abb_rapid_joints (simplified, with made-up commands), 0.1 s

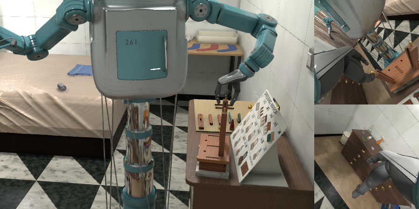R joints -43 33 72 123 76 -84 -21, 189 -540 395, -1 1 -100, 100 -1 -1, 96, tips 15 -12 123, 21 106 124, 4 106 125. L joints -6 76 -14 119 108 -74 -89, 237 309 322, 0 -5 -100, 37 93 -4, 21, tips 16 -22 124, 15 -72 125, 6 -44 74. Torso joints 553. Base. Camera 1463 -215 832, -91 19 -38, 20 98 1
T_ROB_R: MoveAbsJ [-42.7,32.7,71.6,123.2,75.8,-83.8,-21.4], v10, fine, tool0;
T_ROB_R: g_MoveTo 96.0;
T_ROB_R: Set_thumb [15.0,-12.0,123.1];
T_ROB_R: Set_index [21.2,105.7,124.2];
T_ROB_R: Set_middle [4.0,106.3,125.3];
T_ROB_L: MoveAbsJ [-5.5,76.2,-13.9,119.1,108.1,-74.4,-89.3], v10, fine, tool0;
T_ROB_L: g_MoveTo 21.0;
T_ROB_L: Set_thumb [15.6,-21.7,124.0];
T_ROB_L: Set_index [15.3,-71.8,125.4];
T_ROB_L: Set_middle [6.3,-43.6,73.9];
Set_torso [552.8];
Set_base [0.0,0.0,0.0];

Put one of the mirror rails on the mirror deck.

T_ROB_R: Set_index [21.2,105.6,124.3];
T_ROB_L: g_MoveTo 30.7;
T_ROB_L: Set_thumb [14.6,-13.7,126.0];
T_ROB_L: Set_index [16.3,-81.8,127.4];
T_ROB_L: Set_middle [5.4,-44.6,83.9];
